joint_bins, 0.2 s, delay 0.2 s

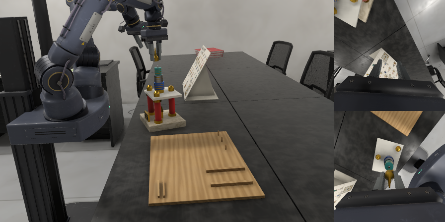R joints -31 43 26 78 -30 81 -65, 398 100 301, -1 -1 -100, -79 -61 1, 25. L joints -61 -21 -38 123 -57 80 83, 333 319 335, 30 33 -90, -74 67 0, 42. Torso joints 504. Base. Camera 472 -1220 483, -3 95 -31, 100 1 -6

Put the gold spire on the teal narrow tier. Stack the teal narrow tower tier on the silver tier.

129 129 127 131 127 124 128 42 128 128 128 128 128 128 128 97 128 128 128 128
